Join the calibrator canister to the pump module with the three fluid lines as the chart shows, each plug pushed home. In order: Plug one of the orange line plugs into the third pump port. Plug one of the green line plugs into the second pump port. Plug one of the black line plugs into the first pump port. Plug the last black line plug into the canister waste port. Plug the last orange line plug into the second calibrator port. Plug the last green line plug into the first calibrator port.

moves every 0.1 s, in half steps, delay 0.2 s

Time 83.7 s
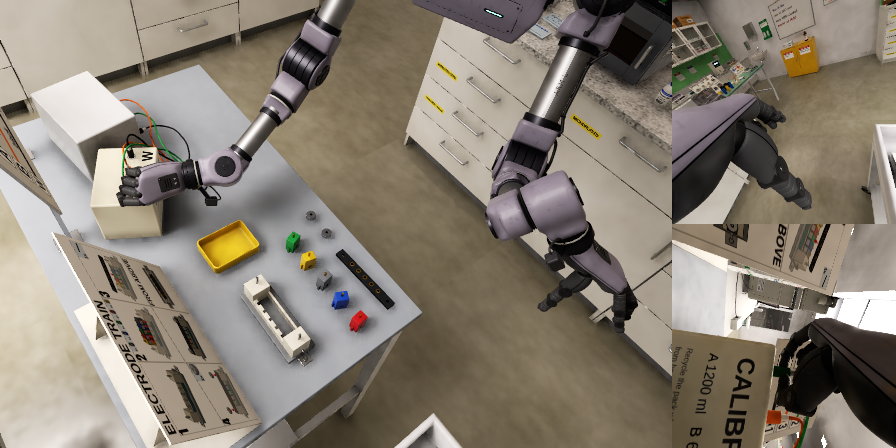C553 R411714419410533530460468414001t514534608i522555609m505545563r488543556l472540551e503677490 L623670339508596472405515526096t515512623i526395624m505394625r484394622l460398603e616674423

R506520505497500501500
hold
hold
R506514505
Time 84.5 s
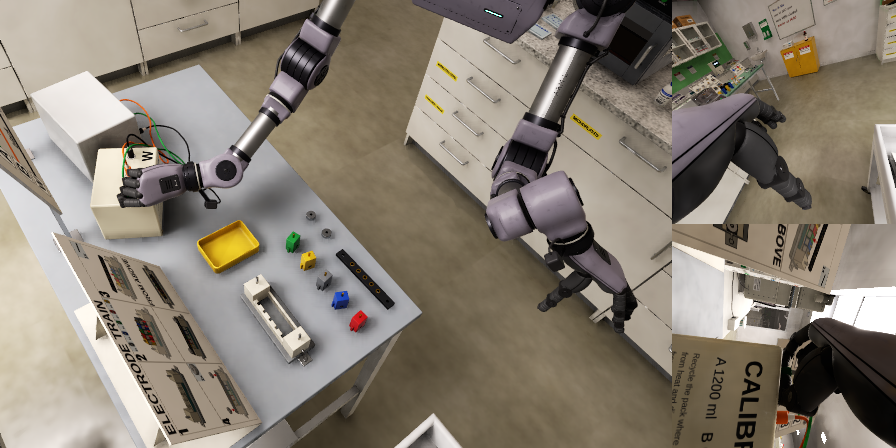C553 R411715418410533529460467414001t513534608i522555610m505545563r488543556l472540551e503676490 L623670339508596472405515526096t515512623i526395624m505394625r484394622l460398603e616674423

R501482498512500497500i500500499
R506468496511500496500t500499500
R512462493508500497500t500496499i500504499
R520468492t501492501i501510500m500499505r500498504l500499504
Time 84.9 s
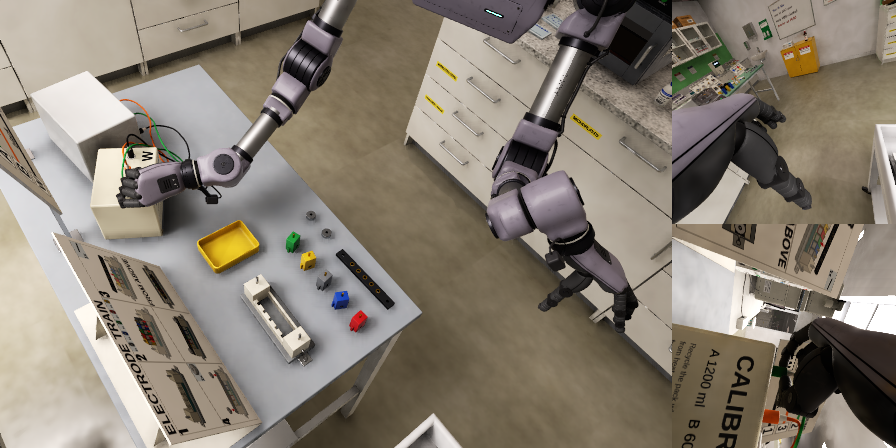C553 R411713418411533532459477412003t512533608i522557610m505545563r488543556l472540551e504677489 L623670339508596472405515526096t515512623i526395624m505394625r484394622l460398603e616674423

R514480494t502494500m500498507r500497506l501498505
Rt502497501m500499509r500497507l501498506
Rt502500500m500500506r500499506l500499505
Rm500501504
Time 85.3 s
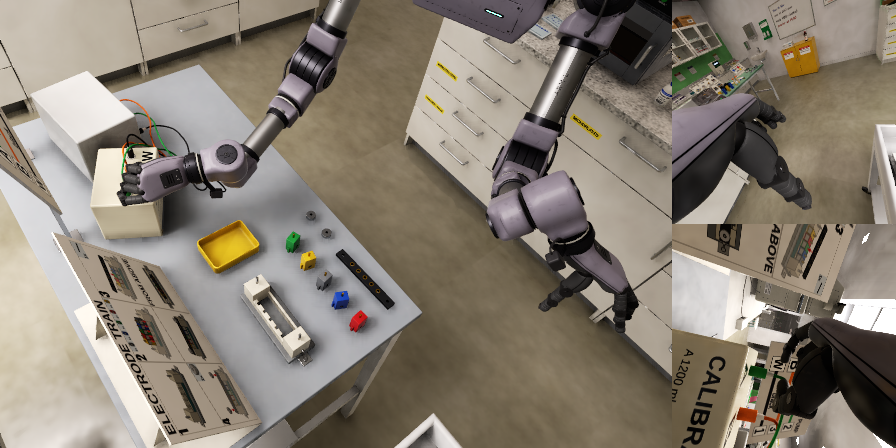C553 R414707417412533533459479411013t514526608i523565610m505543568r489540561l473538555e507678490 L623670339508596472405515526096t515512623i526395624m505394625r484394622l460398603e616674423

R504498500l500500502
R523494494r500500501l500500501
R546486483m500500501l500500501
R569474473r500500501
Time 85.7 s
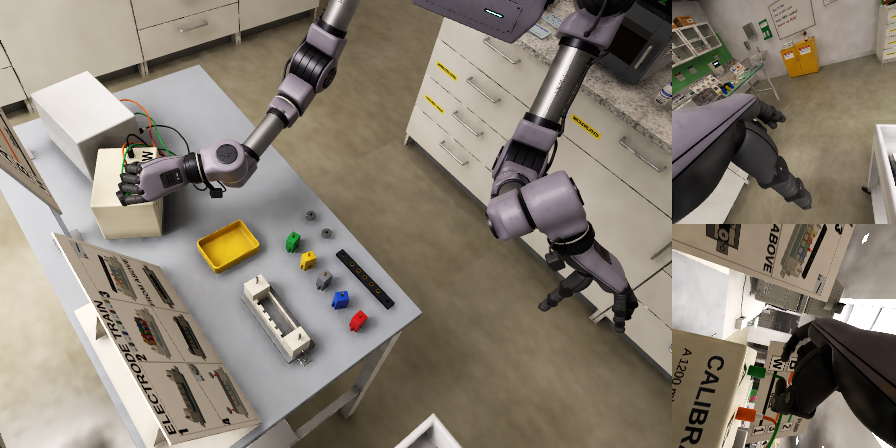C553 R414707417412533533459479411013t515527608i523566610m505544573r489540565l473538559e507678490 L623670339508596472405515526096t515512623i526395624m505394625r484394622l460398603e616674423

R579458470
R579446470
R573442473
R557444479
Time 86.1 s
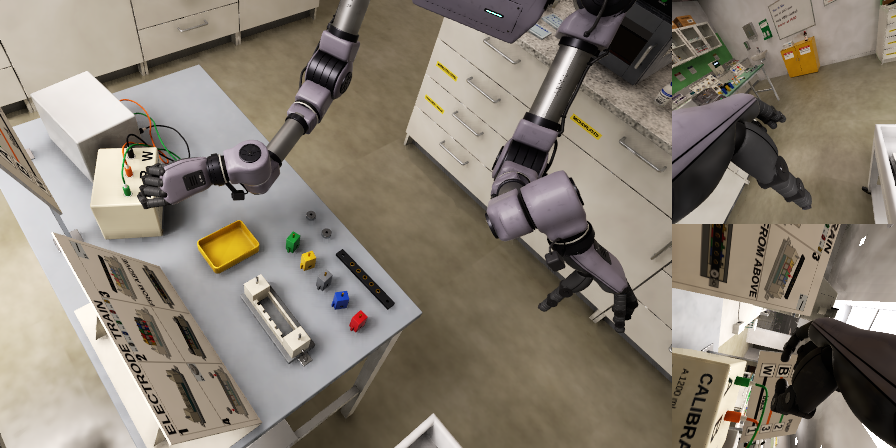C553 R428700412412533533459479411013t515527608i523566610m505544574r489540566l473538559e517680488 L623670339508596472405515526096t515512623i526395624m505394625r484394622l460398603e616674423

R538456485
R519476494
hold
hold
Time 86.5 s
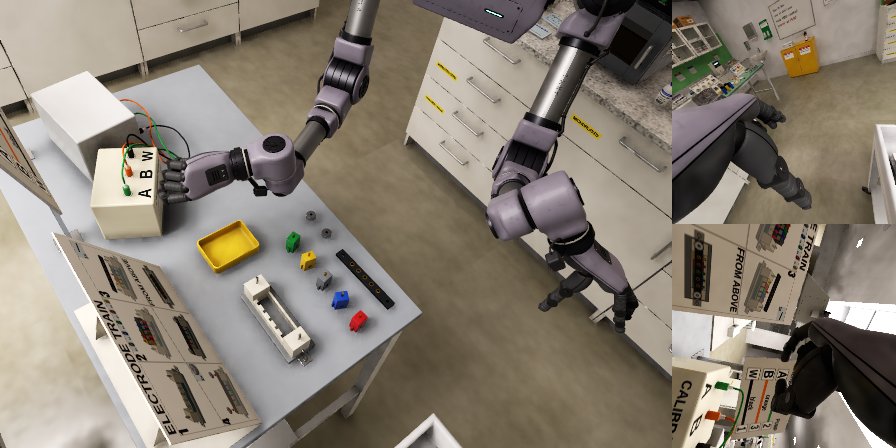C553 R439690408412533533459479411013t515527608i523566610m505544574r489540566l473538559e527681485 L623670339508596472405515526096t515512623i526395624m505394625r484394622l460398603e616674423

hold
hold
hold
hold
